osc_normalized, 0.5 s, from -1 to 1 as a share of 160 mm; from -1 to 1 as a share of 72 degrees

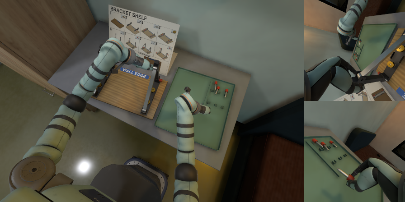R 600 -149 65, 21 3 -98, 21 -98 1, 4, tips 13 28 104, 13 51 105, 6 38 52. L 633 170 217, 47 5 -88, -10 99 0, 18, tips 13 -17 105, 13 -60 106, 5 -36 63. Base. Camera 278 -73 833, 31 22 -92, 46 -89 -5

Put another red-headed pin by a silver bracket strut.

[-0.096, 0.147, 0.072, -0.003, -0.002, 0.119, 1.00, 0.000, 0.000, 0.000, 0.001, -0.008, 0.000, 0.000, 0.000, 0.000, 0.199, -0.684, -0.049, 0.004, 0.028, 0.006, 0.62, 0.001, -0.014, -0.002, 0.001, -0.012, 0.001, 0.000, 0.000, 0.000, 0.000, 0.000, 0.000]
